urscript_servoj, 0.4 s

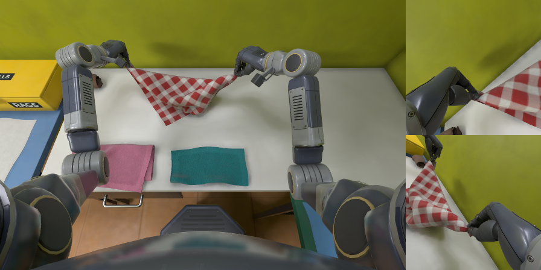R joints 24 33 -26 89 43 -68 -28, 602 -128 962, 28 20 -94, 76 55 35, 0, tips 15 44 124, 21 52 126, 5 49 125, -12 47 121, -28 49 110. L joints 27 41 -17 71 32 -59 -24, 678 291 936, 30 -7 -95, -93 19 -31, 0, tips 7 -50 122, 19 -40 121, 6 -46 62, -10 -43 56, -22 -42 51. Torso joints 598. Base. Head 0 62. Camera 99 0 1440, 47 0 -88, 0 -100 0
servoj([0.4110, 0.5754, -0.4474, 1.5610, 0.7437, -1.1818, -0.4941]) # right
rq_move(255) # right
set_thumb([0.015, 0.044, 0.124]) # right
set_index([0.021, 0.052, 0.126]) # right
set_middle([0.005, 0.049, 0.125]) # right
set_ring([-0.012, 0.047, 0.121]) # right
set_little([-0.028, 0.049, 0.110]) # right
servoj([0.4679, 0.7076, -0.2897, 1.2427, 0.5648, -1.0285, -0.4185]) # left
rq_move(255) # left
set_thumb([0.007, -0.050, 0.122]) # left
set_index([0.019, -0.040, 0.121]) # left
set_middle([0.006, -0.046, 0.062]) # left
set_ring([-0.010, -0.043, 0.056]) # left
set_little([-0.022, -0.042, 0.051]) # left
set_torso([0.598])
set_base([0.000, 0.000, 0.0000])
set_head([-0.0014, 1.0826])

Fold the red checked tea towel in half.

servoj([0.3875, 0.5314, -0.4594, 1.5213, 0.7250, -1.1045, -0.5227]) # right
set_thumb([0.018, 0.070, 0.112]) # right
set_index([0.019, 0.034, 0.119]) # right
set_middle([0.005, 0.042, 0.122]) # right
servoj([0.4233, 0.7496, -0.2825, 1.0194, 0.5784, -0.8476, -0.4721]) # left
set_thumb([0.016, -0.057, 0.120]) # left
set_index([0.019, -0.038, 0.120]) # left
set_middle([0.006, -0.044, 0.063]) # left
set_little([-0.021, -0.041, 0.051]) # left
set_head([-0.0014, 1.0811])
